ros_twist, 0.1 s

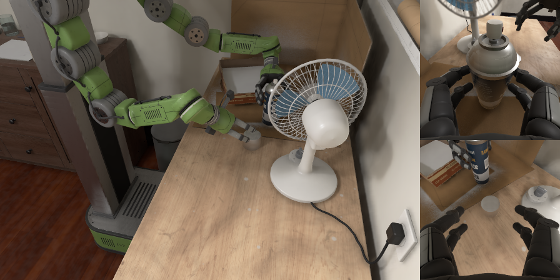R 546 -120 127, 41 61 -68, 83 -56 0, 90, tips 19 -53 146, 18 53 147, -18 53 146, -18 -53 146. L 647 97 106, 18 -87 -45, -98 -20 0, 68, tips 19 44 146, 18 -41 146, -18 -41 146, -18 44 147. Camera 663 -901 746, -20 73 -65, 97 24 -2

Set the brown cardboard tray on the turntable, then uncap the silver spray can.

right_twist: {linear: {x: 0.000, y: 0.000, z: 0.000}, angular: {x: 0.00, y: 0.00, z: 0.00}}
right_gripper: {position: 0.090}
right_thumb: {thumb_x: 0.000, thumb_y: 0.000, thumb_z: 0.000}
right_index: {index_x: 0.000, index_y: 0.000, index_z: 0.000}
right_middle: {middle_x: 0.000, middle_y: 0.000, middle_z: 0.000}
right_ring: {ring_x: 0.000, ring_y: 0.000, ring_z: 0.000}
left_twist: {linear: {x: -0.015, y: 0.076, z: 0.037}, angular: {x: 0.00, y: 0.00, z: 0.00}}
left_gripper: {position: 0.093}
left_thumb: {thumb_x: 0.000, thumb_y: 0.000, thumb_z: 0.000}
left_index: {index_x: 0.000, index_y: 0.000, index_z: 0.000}
left_middle: {middle_x: 0.000, middle_y: 0.000, middle_z: 0.000}
left_ring: {ring_x: 0.000, ring_y: 0.000, ring_z: 0.000}
